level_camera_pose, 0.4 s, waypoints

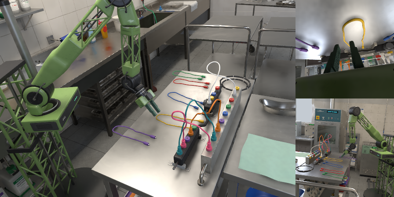R -36 779 1064, 53 76 -37, 57 0 82, 28. Base. Camera 829, -6 53 85, 99 12 0
R491695516553576463557500582028 B500500500

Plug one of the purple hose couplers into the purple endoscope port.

B460419498
